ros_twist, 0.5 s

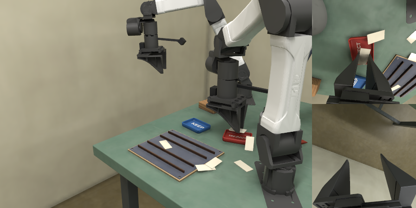R 399 -296 915, -4 0 -100, 3 100 0, 75. L 122 90 841, -3 3 -100, 50 87 2, 21. Camera 237 858 1212, 16 -92 -37, -99 -16 -2

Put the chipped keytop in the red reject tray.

right_twist: {linear: {x: 0.000, y: 0.000, z: 0.000}, angular: {x: 0.00, y: 0.00, z: 0.00}}
right_gripper: {position: 0.075}
left_twist: {linear: {x: 0.000, y: -0.005, z: -0.046}, angular: {x: 0.01, y: 0.06, z: 0.03}}
left_gripper: {position: 0.018}
